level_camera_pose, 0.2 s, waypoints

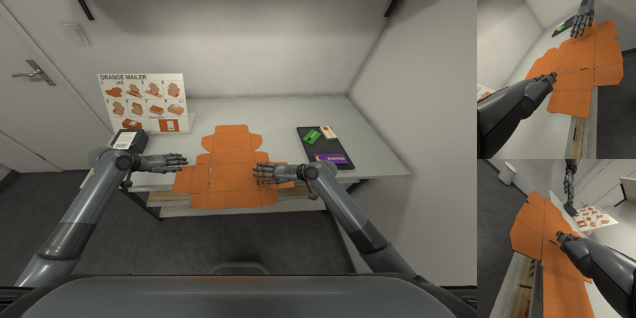R 166 628 362, -13 97 21, -93 -19 30, 28, tips 58 103 74, 33 143 96, 6 153 102, -22 144 97. L -301 563 346, 0 100 0, -73 0 -69, 27, tips 58 -103 74, 33 -143 96, 6 -150 104, -22 -144 97. Base. Head 0 52. Camera 1444, 0 79 61, 100 0 0
R541657341487597521407481530028t500500500i500500500m500500500r500500500 L425641337500600500427500431027t500500500i500500500m500500500r500500500 B500500500 E500500

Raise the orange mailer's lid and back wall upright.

R536660341477592530407470521028i500500499r500499501 L423641347505600505428507431028t501500500m500498498
